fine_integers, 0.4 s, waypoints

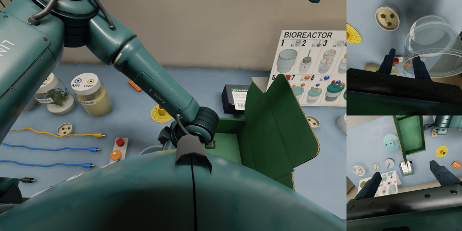R 359 -211 1344, 0 0 -100, 0 100 0, 110. L 302 60 948, 9 46 -88, -98 20 1, 40. Base. Head 5 54. Camera 102 6 1414, 58 5 -81, 9 -100 0
35888,-21144,134434,-12,-31403,-43,11000,30233,5967,94761,-17254,21189,4425,3995,0,0,0,881,9483

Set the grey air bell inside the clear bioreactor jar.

36055,-23320,132092,-1545,-31254,255,7171,30262,6035,97520,-17248,21193,4430,4046,-15,-2,0,875,9472
